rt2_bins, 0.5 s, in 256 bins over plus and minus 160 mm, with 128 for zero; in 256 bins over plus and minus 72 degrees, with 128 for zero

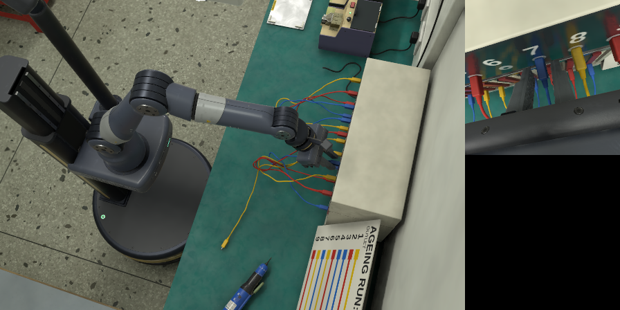R 739 79 985, 61 -1 -79, 0 -100 1, 24. Base. Camera 749 -410 2248, -21 32 -92, 95 30 -11

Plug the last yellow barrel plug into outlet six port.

0 101 117 146 129 130 118 200 128 128 128
